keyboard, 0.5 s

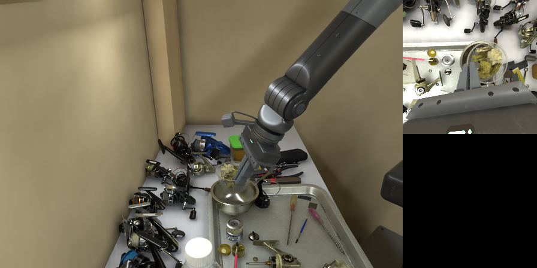R 73 418 631, -41 91 8, -20 -17 97, 4. Camera 1295, -2 43 90, 100 5 0

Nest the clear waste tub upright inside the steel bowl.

> d1 f37 x4
